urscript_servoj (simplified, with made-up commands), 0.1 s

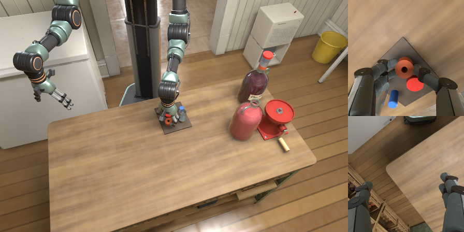R joints 39 -4 61 -4 -100 -88, 613 -198 989, 0 0 -100, 0 100 0, 126, tips 0 -75 146, 12 74 147, -12 74 147. L joints 17 7 69 5 -87 74, 505 296 847, -2 2 -100, -23 -97 -1, 26, tips 0 20 144, 12 -22 146, -12 -23 146. Torso joints 880. Base. Camera 1136 420 1824, -56 -8 -82, -20 98 4
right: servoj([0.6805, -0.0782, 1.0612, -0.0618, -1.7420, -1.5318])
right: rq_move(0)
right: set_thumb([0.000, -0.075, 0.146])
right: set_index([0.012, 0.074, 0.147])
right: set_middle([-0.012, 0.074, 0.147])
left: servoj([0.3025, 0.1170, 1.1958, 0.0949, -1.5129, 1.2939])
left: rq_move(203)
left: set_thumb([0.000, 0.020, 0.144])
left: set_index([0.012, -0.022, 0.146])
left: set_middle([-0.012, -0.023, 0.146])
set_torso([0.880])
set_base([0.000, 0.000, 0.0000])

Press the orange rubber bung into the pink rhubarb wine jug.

right: servoj([0.6819, -0.0776, 1.0579, -0.0610, -1.7405, -1.5318])
left: servoj([0.3680, 0.0811, 1.1555, -0.0205, -1.6079, 1.3035])
left: rq_move(233)
left: set_thumb([0.000, -0.007, 0.131])
left: set_index([0.012, 0.002, 0.136])
left: set_middle([-0.012, 0.000, 0.137])
set_base([0.000, 0.000, -0.0003])
